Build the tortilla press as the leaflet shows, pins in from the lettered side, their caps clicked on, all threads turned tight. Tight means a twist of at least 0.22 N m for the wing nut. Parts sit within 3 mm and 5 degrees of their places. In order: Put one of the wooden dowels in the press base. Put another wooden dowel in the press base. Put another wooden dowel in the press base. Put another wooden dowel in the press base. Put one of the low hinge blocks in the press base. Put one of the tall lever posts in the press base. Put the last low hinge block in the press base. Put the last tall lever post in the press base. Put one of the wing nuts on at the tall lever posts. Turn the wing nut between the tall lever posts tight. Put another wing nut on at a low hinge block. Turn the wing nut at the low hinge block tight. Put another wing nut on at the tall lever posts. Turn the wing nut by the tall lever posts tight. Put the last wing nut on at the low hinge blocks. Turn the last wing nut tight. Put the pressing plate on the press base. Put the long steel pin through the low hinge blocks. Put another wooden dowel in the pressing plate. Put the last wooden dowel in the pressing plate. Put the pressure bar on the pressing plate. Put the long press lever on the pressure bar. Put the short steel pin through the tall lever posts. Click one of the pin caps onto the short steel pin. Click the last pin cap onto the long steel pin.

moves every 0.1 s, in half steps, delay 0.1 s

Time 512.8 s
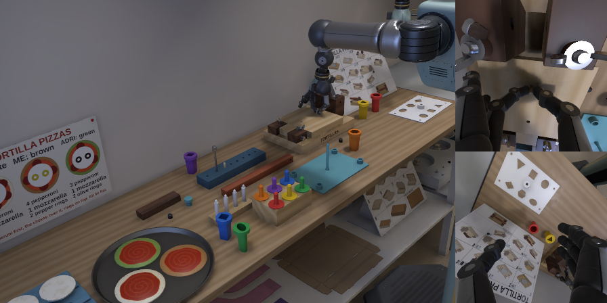C528 R674653768500600500486500401090t500446645i523553646m500553646r477553647e745567749 L583709731491599505565509424003t500512645i523411640m500491647r477421645e575608661

hold
L501500496
hold
hold
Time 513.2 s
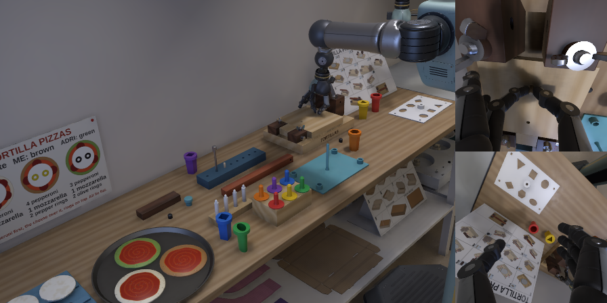C528 R674653768500600500486500401090t500446645i523553646m500553646r477553647e745567749 L583709730491599505565509424003t500511645i523411640m500491647r477421645e575608661

Lt500497499m500505498r500501500
Lt500501500m500501500r500499500
Lm500499500r500499500
hold
Lt500502500m500500499r500501500
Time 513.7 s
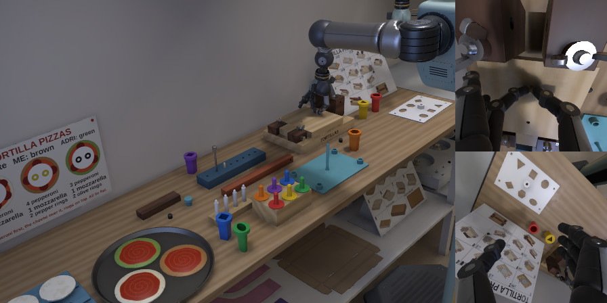C528 R674653768500600500486500401090t500446645i523553646m500553646r477553647e745567749 L583709730491599505565509424006t500512644i523411640m500488647r477420645e575608661

Lm500500499
Lt500507500i500499499m500496499r500499499
Lt500508501i500493495m500495500r500488493
Lt500508501i500490492r500484491
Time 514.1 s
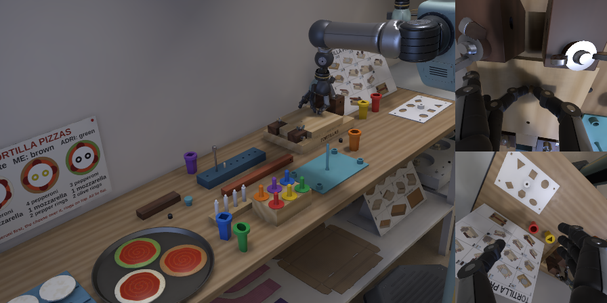C528 R674653768500600500486500401090t500446645i523553646m500553646r477553647e745567749 L583709730491599505565509424012t500515644i523410639m500486646r477418643e575608660

Lt500507501m500498500r500484490
Lt500507501i500493494r500488491
Lr500494495
Lt500505502
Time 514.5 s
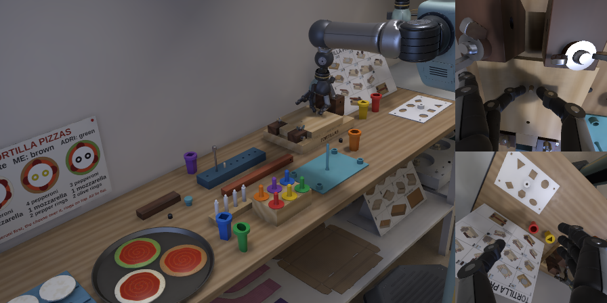C528 R674653768500600500486500401090t500446645i523553646m500553646r477553647e745567749 L583709730491599505565509424018t500519644i523402634m500484646r477403634e575608661

Lr500496496
Li500496496r500496496
L501490496t500507501m500497500
L497472493i500496496r500498498
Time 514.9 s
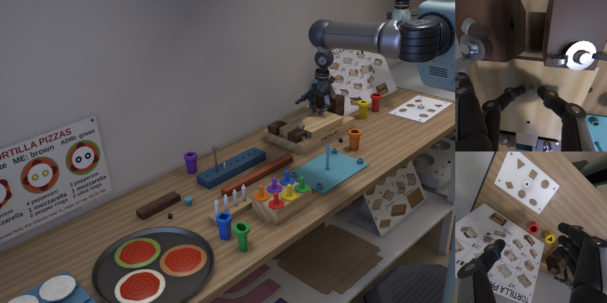C528 R674653768500600500486500401090t500446645i523553646m500553646r477553647e745567749 L583709730491600505565509424019t500520645i523400632m500484646r477402633e575608660

L477458480t500502500
L451456458t500497500i500496496r500495496e458464462
L431464439500500500500e447466447
L420476429497500501500
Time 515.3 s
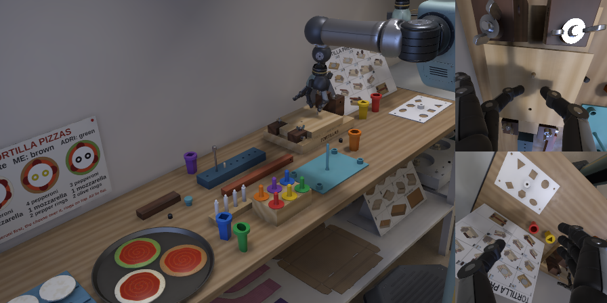C528 R674653768500600500486500401090t500446645i523553646m500553646r477553647e745567749 L576701725491599505565510424025t500523645i523400632m500481646r477402633e566601652

L417488427
L418494428497500501500r500498498
L417496427496500502500
L418498428496498502500
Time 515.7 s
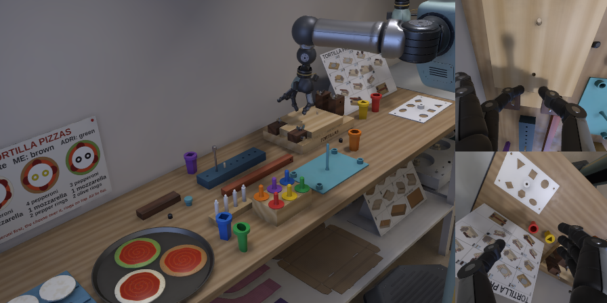C528 R674653767500600500486500401090t500446645i523553646m500553646r477553647e745567749 L558699709490599503565509424023t500521645i523401632m500481646r477399631e556599638

L417498427r500498498e472490442
L415498426497500501500r500497497
L417500427496500502500
L417502427
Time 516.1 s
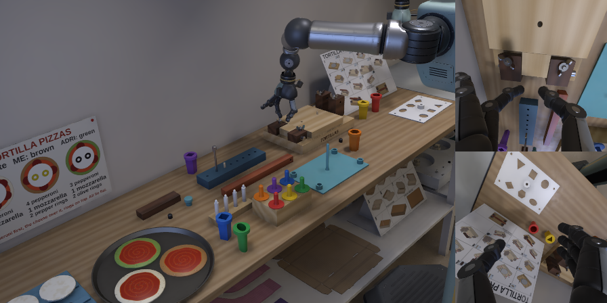C528 R674653767500600500486500401090t500446645i523553646m500553646r477553647e745567749 L539699694489599501565507424023t500521645i523401632m500481646r477399631e550598624

L416502428
L417502430496500502500e488496461
L418504428e492496468
L418504428496498502500e492498468
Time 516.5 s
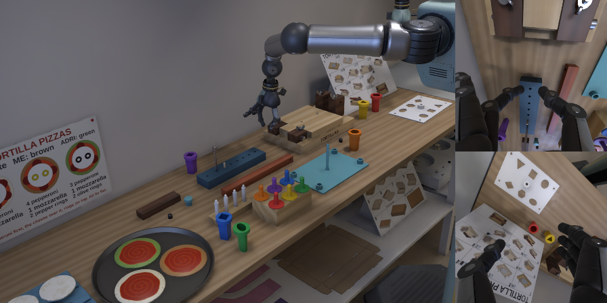C528 R674653767500600500486500401090t500446645i523553646m500553646r477553647e745567749 L521700679488599499565507424023t500521645i523401632m500481646r477399631e547597613

L418506428
L417506430498500503500
L418510428498500503500
L419512426496498502500
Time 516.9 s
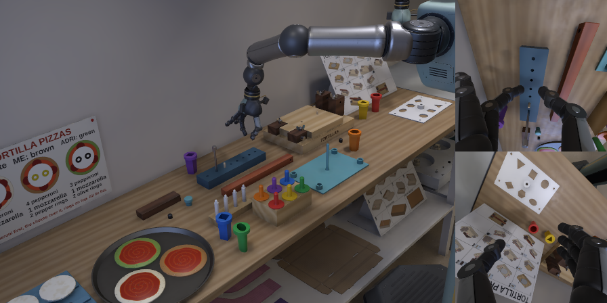C528 R674653767500600500486500401090t500446645i523553646m500553646r477553647e745567749 L502702664487599497565506425023t500521645i523401632m500481646r477399631e546599607

L422518430e500518507
L424528437499500502500
L443536449
L470540470499500502500
